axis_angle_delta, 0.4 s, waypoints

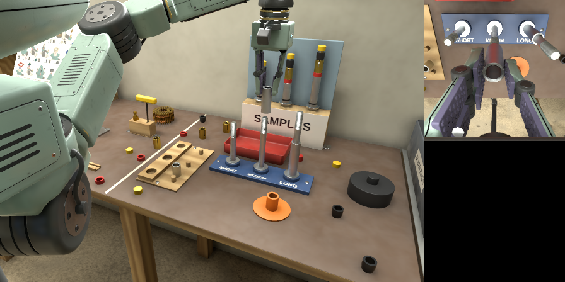R 756 -139 1014, 0 1 -100, 1 -100 -1, 22. Base. Camera 66 -329 1236, 79 39 -47, 44 -90 -1

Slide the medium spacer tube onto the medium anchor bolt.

position: 0.0 0.0 -11.0; rotation: -0.63 0.21 -0.75 0.2; gripper: 0.0
base: 0.0 0.0 0.0
